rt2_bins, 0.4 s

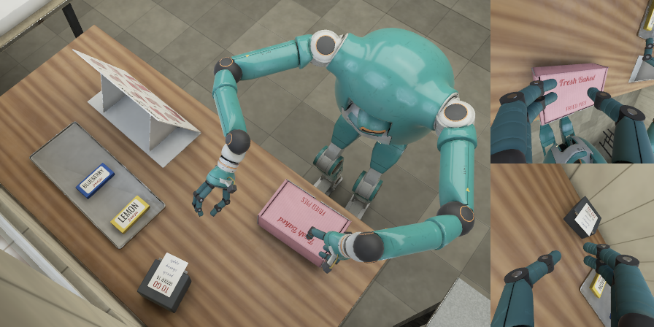R 730 -213 157, 77 8 -63, 57 -54 63, 33, tips 0 -26 145, 12 25 147, -12 25 147. L 624 112 188, -1 -49 -87, 0 -87 49, 45, tips 0 32 145, 12 -31 146, -12 -31 147. Base. Camera 1057 200 1479, -35 -28 -89, -61 79 -1

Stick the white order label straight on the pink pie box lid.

0 170 120 118 39 103 208 187 128 128 128 128 128 128 128 128 128 128 128 128 126 128 128 163 128 128 128 128 128 128 128 128 128 128 128 128
